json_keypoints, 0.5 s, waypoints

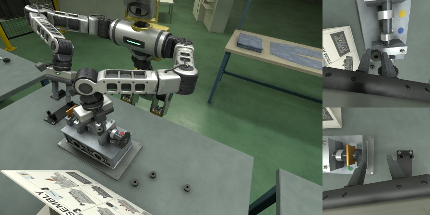R 456 -139 184, 42 9 -91, 20 -98 0, 49. L 510 107 186, -1 -1 -100, -94 33 1, 25. Base. Camera 788 447 681, -68 -27 -68, -44 89 9
{"right": {"points": [406.6, -149.5, 292.8, 449.4, -105.5, 184.1, 463.4, -173.1, 184.1]}, "left": {"points": [511.7, 107.8, 306.4, 489.2, 114.3, 186.5, 531.5, 99.5, 186.2]}, "base": [0.0, 0.0, 0.000]}

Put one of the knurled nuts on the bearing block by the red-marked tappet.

{"right": {"points": [406.9, -149.0, 292.7, 449.7, -105.0, 183.9, 463.7, -172.6, 184.0]}, "left": {"points": [512.7, 111.3, 306.2, 510.8, 120.9, 186.2, 513.1, 100.9, 186.3]}, "base": [0.1, -0.1, 0.000]}
